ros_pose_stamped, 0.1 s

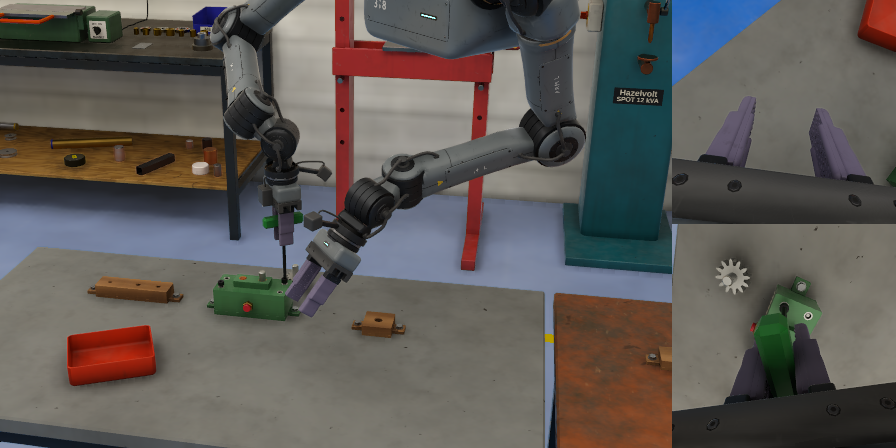R 225 -209 166, 0 0 -100, 22 98 0, 22. L 354 57 179, 62 -12 -78, -18 -98 0, 52. Base. Camera 1126 1268 971, -52 -75 -41, -82 57 0
right_pose: {position: {x: 0.2246, y: -0.2085, z: 0.1664}, orientation: {x: -0.112, y: -0.994, z: -0.002, w: 0.001}}
right_gripper: {position: 0.0216}
left_pose: {position: {x: 0.3540, y: 0.0574, z: 0.1789}, orientation: {x: 0.939, y: -0.083, z: 0.333, w: 0.032}}
left_gripper: {position: 0.0519}
base: {forward: 0.0000, left: 0.0000, turn_left: 0.000}

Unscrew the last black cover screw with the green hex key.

right_pose: {position: {x: 0.2256, y: -0.2086, z: 0.1623}, orientation: {x: -0.112, y: -0.994, z: -0.002, w: 0.000}}
right_gripper: {position: 0.0004}
left_pose: {position: {x: 0.3540, y: 0.0574, z: 0.1789}, orientation: {x: 0.939, y: -0.084, z: 0.333, w: 0.032}}
